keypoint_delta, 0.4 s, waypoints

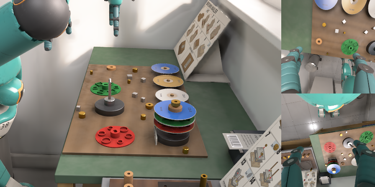R -203 260 878, 0 100 0, 7 0 100, 126, tips 0 -75 146, 12 74 147, -12 74 147. L -84 355 1357, 1 100 2, 12 2 -99, 126, tips 0 75 145, 12 -74 147, -12 -74 147. Base. Camera 567, 2 43 90, 100 -5 0

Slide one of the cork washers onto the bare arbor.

R500500500 L484517562509498496487503493 B500500500
